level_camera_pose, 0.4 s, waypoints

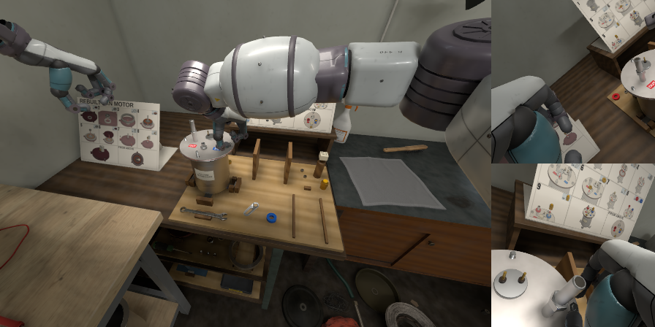R -46 356 523, 0 100 0, 71 0 71, 11, tips 24 36 133, 26 80 135, 9 54 93. L -413 210 493, -1 100 0, -38 0 -92, 16, tips 24 -33 133, 26 -83 135, 8 -55 93. Base. Head 11 40. Camera 580, 0 64 77, 100 0 0
R488589381500600500571500571011t500500500i500500500m500500500 L397553373499600500462500408016t500500500i500500500m500500500 B500500500 E500500

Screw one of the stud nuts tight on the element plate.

R488589381500600501530499595011t500499500i499500500m500500499 L397553373499600500462500408015t500499499
